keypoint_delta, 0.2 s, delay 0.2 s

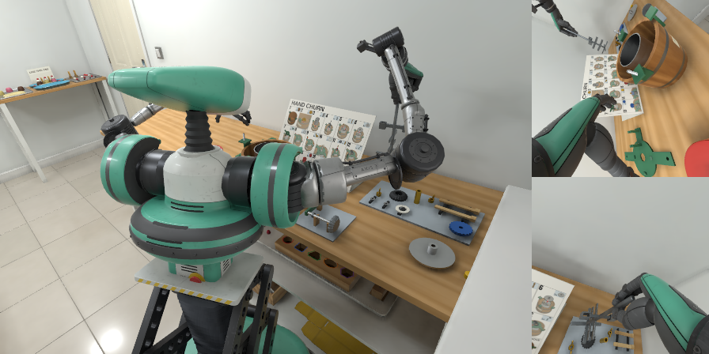R 396 312 935, 3 100 9, 83 -7 55, 0, tips 16 39 124, 24 56 126, 7 51 125, -10 42 56, -22 42 51. L -182 445 1207, 17 89 42, -92 0 38, 96, tips 15 26 115, 21 -119 116, 4 -120 117, -13 -120 113, -27 -114 95. Base. Camera 669, -5 52 86, 100 9 0

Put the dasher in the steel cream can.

R394448496498499512498499511t501509497i498493497m500497498r500501499l500500500 L500500500499499500499499500t500501499i500500500m500500500r500500500l499498498 B500500500
